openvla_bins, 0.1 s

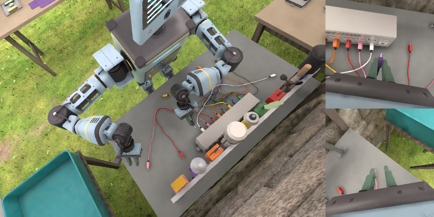R -144 272 829, 13 80 59, -99 5 14, 26. L 159 74 901, 39 72 58, -85 52 -8, 13. Base. Camera 972, -16 -40 -90

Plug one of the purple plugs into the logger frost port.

128 128 128 128 128 128 60 129 138 135 127 125 122 0 128 128 128
